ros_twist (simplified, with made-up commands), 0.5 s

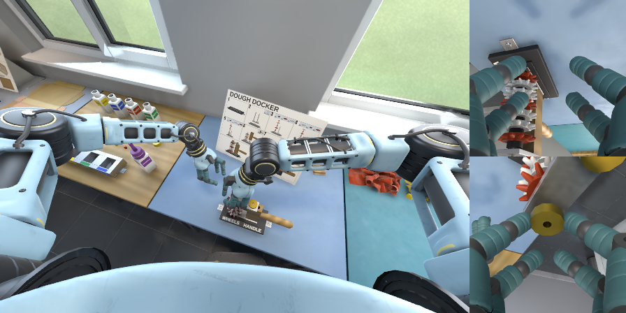R 318 31 190, -10 36 -93, -97 -26 0, 23, tips 19 -20 131, 19 19 131, -19 13 129, -19 -12 129. L 424 99 121, -21 -37 -90, 87 -50 0, 35, tips 19 26 131, 19 -26 131, -19 -26 131, -19 25 131. Base. Camera 126 5 705, 56 4 -83, 6 -100 0

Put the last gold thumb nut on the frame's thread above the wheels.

right_twist: {linear: {x: 0.000, y: 0.001, z: -0.003}, angular: {x: 0.00, y: 0.00, z: 0.00}}
right_gripper: {position: 0.026}
right_thumb: {thumb_x: 0.000, thumb_y: -0.013, thumb_z: 0.001}
right_index: {index_x: 0.000, index_y: 0.017, index_z: 0.004}
right_middle: {middle_x: 0.000, middle_y: 0.004, middle_z: -0.001}
right_ring: {ring_x: 0.000, ring_y: -0.004, ring_z: -0.001}
left_twist: {linear: {x: 0.000, y: 0.000, z: 0.000}, angular: {x: 0.00, y: 0.00, z: 0.00}}
left_gripper: {position: 0.035}
left_thumb: {thumb_x: 0.000, thumb_y: 0.000, thumb_z: 0.000}
left_index: {index_x: 0.000, index_y: 0.000, index_z: 0.000}
left_middle: {middle_x: 0.000, middle_y: 0.000, middle_z: 0.000}
left_ring: {ring_x: 0.000, ring_y: 0.000, ring_z: 0.000}
cmd_vel: {linear: {x: 0.000, y: 0.000}, angular: {z: 0.000}}
